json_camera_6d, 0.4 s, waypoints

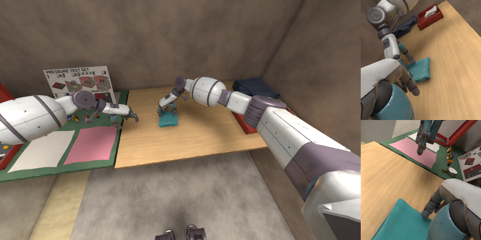R -95 -38 877, -1 71 71, -99 8 -9, 44, tips 22 14 153, 21 102 155, 9 54 93. L -311 19 735, 4 61 79, -89 38 -25, 54, tips 22 -8 154, 21 -109 155, 9 -54 93. Base. Camera 699, 0 -64 -77
{"right": {"position": [-0.095, -0.038, 0.877], "rotation": [0.117, 0.703, -0.701, -0.993, 0.077, -0.089], "gripper": 0.044, "thumb": [0.022, 0.014, 0.153], "index": [0.021, 0.102, 0.155], "middle": [0.009, 0.054, 0.093]}, "left": {"position": [-0.311, 0.019, 0.735], "rotation": [0.453, 0.693, -0.561, -0.891, 0.378, -0.252], "gripper": 0.054, "thumb": [0.022, -0.008, 0.154], "index": [0.021, -0.109, 0.155], "middle": [0.009, -0.054, 0.093]}, "base": [0.000, 0.000, 0.000]}

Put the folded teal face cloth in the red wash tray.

{"right": {"position": [-0.095, -0.030, 0.887], "rotation": [0.116, 0.704, -0.701, -0.993, 0.076, -0.088], "gripper": 0.044, "thumb": [0.022, 0.014, 0.153], "index": [0.021, 0.102, 0.155], "middle": [0.008, 0.054, 0.093]}, "left": {"position": [-0.311, 0.019, 0.735], "rotation": [0.453, 0.692, -0.561, -0.891, 0.379, -0.252], "gripper": 0.054, "thumb": [0.022, -0.008, 0.154], "index": [0.021, -0.108, 0.155], "middle": [0.009, -0.055, 0.093]}, "base": [0.000, 0.000, 0.000]}
